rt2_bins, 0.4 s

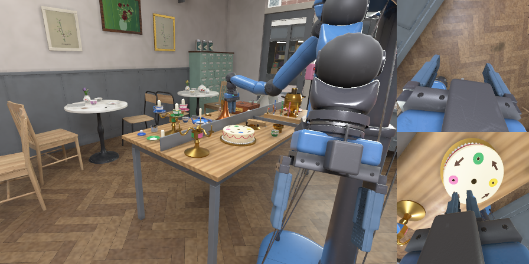R 553 -469 214, -6 -4 -100, -74 -66 8, 18. L 135 751 345, 4 37 -93, 98 15 10, 94. Base. Camera 191 1035 555, 36 -88 -31, -92 -38 1

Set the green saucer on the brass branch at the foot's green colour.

0 69 63 112 125 129 100 207 128 128 128 128 128 128 0 128 128 128
